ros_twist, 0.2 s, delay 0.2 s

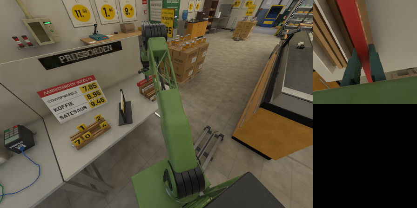R 983 -197 126, 0 0 -100, 94 35 0, 17. Base. Camera 13 159 760, 64 -31 -70, -44 -90 0

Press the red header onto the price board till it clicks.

twist: {linear: {x: -0.080, y: 0.113, z: 0.154}, angular: {x: 0.01, y: 0.01, z: -1.07}}
gripper: {position: 0.000}
cmd_vel: {linear: {x: 0.000, y: 0.000}, angular: {z: 0.00}}
